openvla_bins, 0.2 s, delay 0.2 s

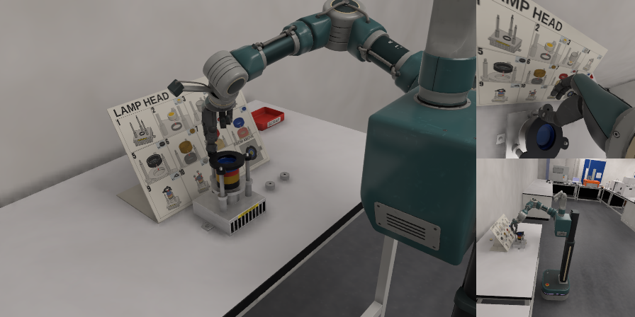R -61 -44 1048, 2 88 47, -23 -45 86, 39, tips 31 16 125, 24 70 125, 6 71 126, -10 41 66, -21 39 60. Base. Camera 643, -4 -88 -48

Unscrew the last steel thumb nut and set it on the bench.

126 129 127 128 128 128 82 124 129 127 128 128 128 128 128 128 128 128 128 128 128 128 128 128 128
